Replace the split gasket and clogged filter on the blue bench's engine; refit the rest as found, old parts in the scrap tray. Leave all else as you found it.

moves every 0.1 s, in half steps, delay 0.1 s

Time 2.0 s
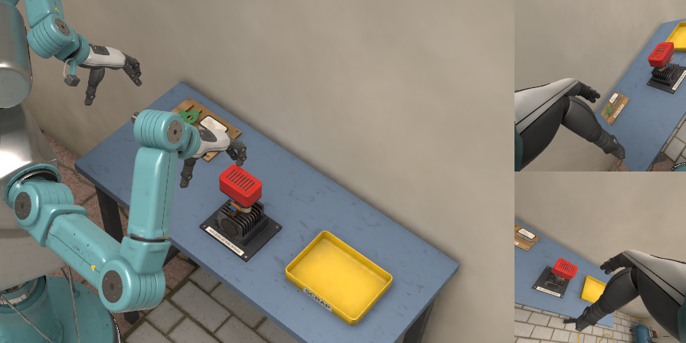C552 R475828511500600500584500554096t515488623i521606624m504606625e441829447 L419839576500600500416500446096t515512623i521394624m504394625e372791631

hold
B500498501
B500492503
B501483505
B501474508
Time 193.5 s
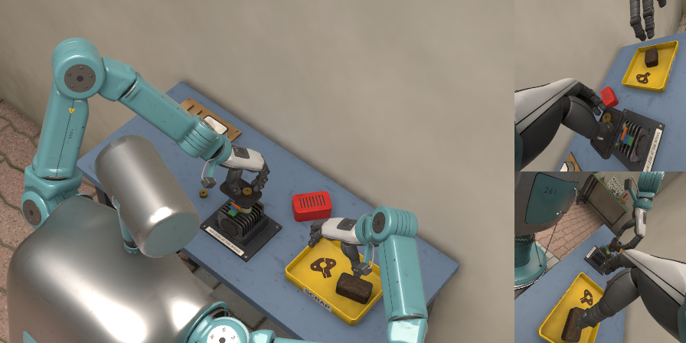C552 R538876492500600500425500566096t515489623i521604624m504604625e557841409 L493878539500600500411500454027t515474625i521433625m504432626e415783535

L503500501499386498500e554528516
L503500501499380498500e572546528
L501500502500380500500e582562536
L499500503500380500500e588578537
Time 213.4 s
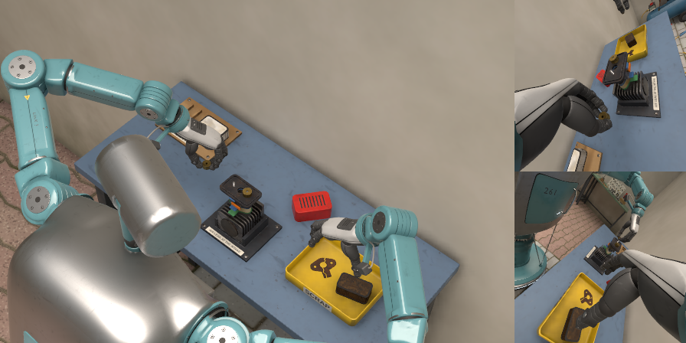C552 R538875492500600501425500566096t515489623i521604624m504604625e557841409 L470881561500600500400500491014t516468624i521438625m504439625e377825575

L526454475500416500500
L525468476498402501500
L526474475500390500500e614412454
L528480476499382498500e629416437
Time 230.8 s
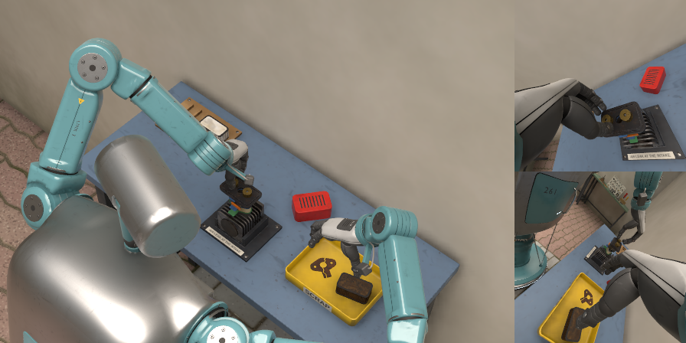C552 R538876492500600500425500566096t515489623i521604624m504604625e557841409 L486877545501600500489500401026t515474624i521433626m504433626e424796549

L495506503501380502500
L497510502501380502500t500495500i500506500m500506500e570532472
L498514501501380502500e560530471
L498514501500402500500t500495500i500506500m500506500e542536494
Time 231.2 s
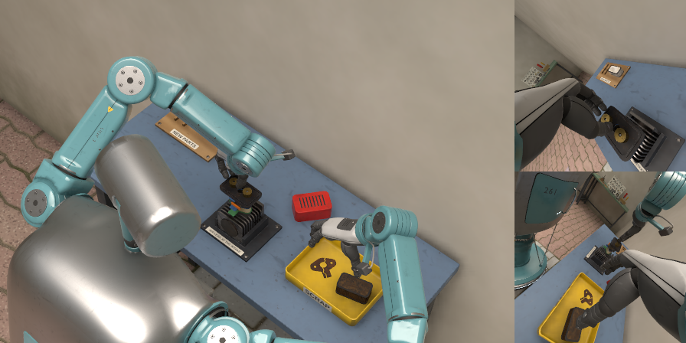C552 R538876492500600501425500566096t515489623i521604624m504604625e557841409 L485879546500600500570500428019t515471624i521437626m504437626e439805547

L498510501500452500500t500501500i500507500m500506500e519526507
L498502501500494500500t500501500i500506500m500501500
L500500500500514500500i500507500
L502502499500540500500t500494499i499503499m500502499
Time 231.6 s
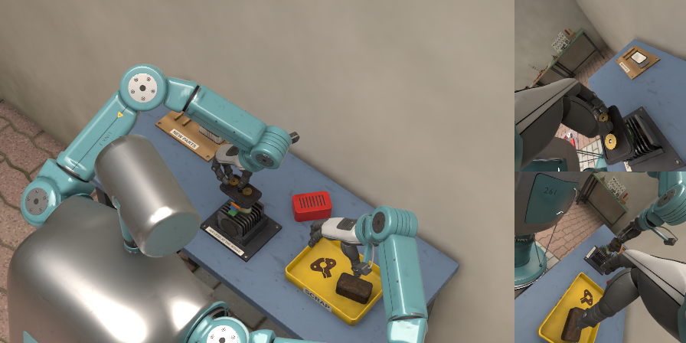C552 R538875492500600501425500566096t515489623i521604624m504604625e557841409 L485880546500600500581500442016t515472625i522441627m504439626e441808548

L503502501500580500500t501486497i499508497m500505498
L502500499500608500500t501480494i499511495m500507497
L501500497500620500500t501478493i499514494m500507497
L501500497500620500500t501478492i499515494m500508497
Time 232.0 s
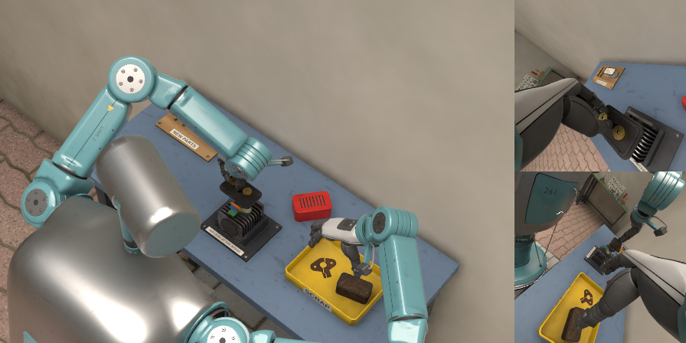C552 R538876492500600501425499566096t515489623i521604624m504604625e557841409 L486880546500600500524500403012t516469624i521443626m504441625e433805553

L499498498500620500500
L499498498499620498500i499514494e405512562
L499500498499622498500t500479493
L497500499500618500500e395538562
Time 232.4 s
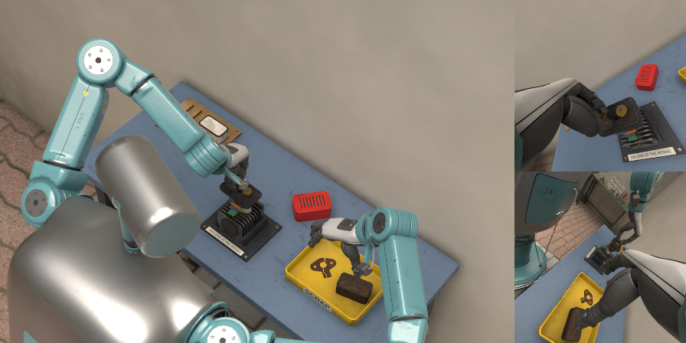C552 R538876492500600501425499566096t515489623i521604624m504604625e557841409 L486880545500600500440500420011t517468624i522443626m504441625e414807565

L497500499500612500500
L497500499500604500500
L497500502497596499500e437542528
L497500502497588499500
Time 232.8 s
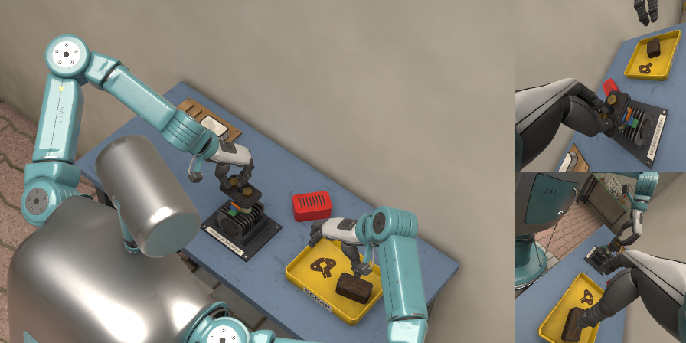C552 R538876492500600501425499566096t515489623i521604624m504604625e557841409 L485880544500600500401500485011t516468624i522443626m504441626e398817574

L498500501499584498500e477552523
L499500503500584500500t499480493m501509496e498586533
L499498503498584501500e517606532
L498500504498590501500e535602522
